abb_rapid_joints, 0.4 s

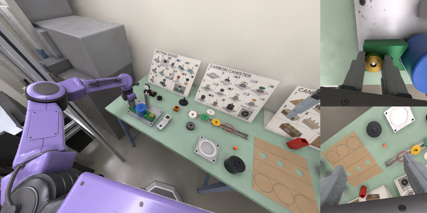R joints 170 69 49 112 64 151 -162, 353 -330 417, 0 0 -100, 64 77 0, 94. L joints 107 47 51 77 -49 -79 -165, 583 346 69, 1 0 -100, -50 -87 0, 29. Torso joints 817. Base. Camera 127 19 650, 63 16 -76, 24 -97 0
T_ROB_R: MoveAbsJ [169.7,68.7,49.5,111.7,63.8,151.3,-161.7], vmax, fine, tool0;
T_ROB_R: g_MoveTo 94.0;
T_ROB_L: MoveAbsJ [107.1,46.8,50.7,77.2,-48.9,-79.1,-164.6], vmax, fine, tool0;
T_ROB_L: g_MoveTo 28.9;
Set_torso [816.9];
Set_base [0.0,0.0,0.0];

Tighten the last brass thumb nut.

T_ROB_R: MoveAbsJ [170.0,68.8,49.4,111.9,63.7,151.5,-161.8], vmax, fine, tool0;
T_ROB_L: MoveAbsJ [107.3,47.1,50.7,77.8,-49.1,-79.2,-164.8], vmax, fine, tool0;
T_ROB_L: g_MoveTo 19.3;
